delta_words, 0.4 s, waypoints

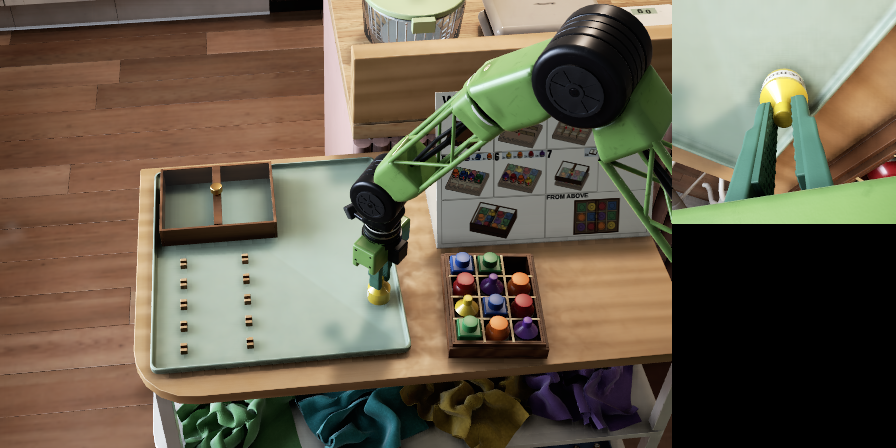R 80 1392 1182, 0 100 0, 59 0 81, 14. Base. Camera 1436, 0 72 69, 100 0 0

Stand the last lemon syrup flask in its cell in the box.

R right 21 up 66 away 4 tipaway 0 close 14 B500500500
